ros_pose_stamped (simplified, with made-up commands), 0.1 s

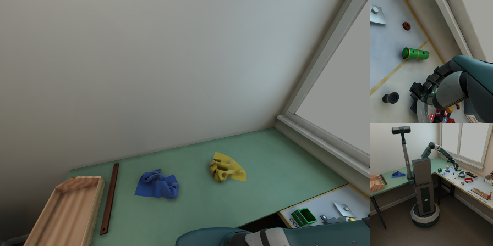R 1 -603 112, -26 -3 -96, 25 -97 -3, 9, tips 14 35 124, 23 58 125, 7 59 125. Base. Camera 27 170 744, 80 -2 -61, -3 -100 0
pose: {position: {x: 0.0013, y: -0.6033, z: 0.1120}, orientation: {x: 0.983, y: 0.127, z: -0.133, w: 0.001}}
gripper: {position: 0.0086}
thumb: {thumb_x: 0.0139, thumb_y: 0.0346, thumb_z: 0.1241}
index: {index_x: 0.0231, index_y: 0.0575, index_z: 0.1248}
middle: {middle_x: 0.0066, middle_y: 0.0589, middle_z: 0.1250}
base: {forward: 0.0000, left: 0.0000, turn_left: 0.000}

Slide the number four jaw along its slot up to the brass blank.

pose: {position: {x: -0.0016, y: -0.6365, z: 0.0968}, orientation: {x: 0.983, y: 0.127, z: -0.134, w: 0.006}}
gripper: {position: 0.0000}
thumb: {thumb_x: 0.0153, thumb_y: 0.0519, thumb_z: 0.1181}
index: {index_x: 0.0213, index_y: 0.0472, index_z: 0.1205}
middle: {middle_x: 0.0061, middle_y: 0.0509, middle_z: 0.1215}
base: {forward: 0.0001, left: 0.0000, turn_left: 0.001}
